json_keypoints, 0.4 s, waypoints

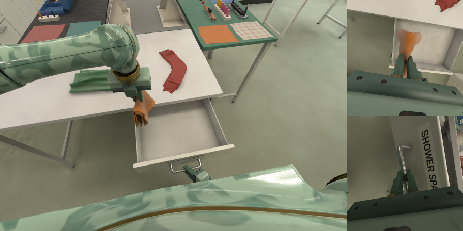R 239 -96 715, 74 42 -52, 57 2 82, 12. L 444 57 1032, 14 0 -99, -6 -100 -1, 9. Base. Head -10 58. Camera 118 -12 1410, 52 -9 -85, -17 -98 0
{"right": {"points": [150.2, -146.7, 777.6, 230.2, -96.2, 702.1, 248.3, -95.7, 728.3]}, "left": {"points": [427.3, 56.8, 1150.4, 443.4, 42.1, 1031.5, 445.1, 71.2, 1031.7]}, "base": [0.0, 0.0, 0.000], "head": [-0.174, 1.011]}

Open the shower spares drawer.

{"right": {"points": [130.9, -146.9, 778.4, 213.7, -95.7, 707.6, 225.1, -95.4, 724.0]}, "left": {"points": [426.5, 56.8, 1150.8, 442.9, 44.5, 1031.9, 444.3, 68.8, 1032.1]}}
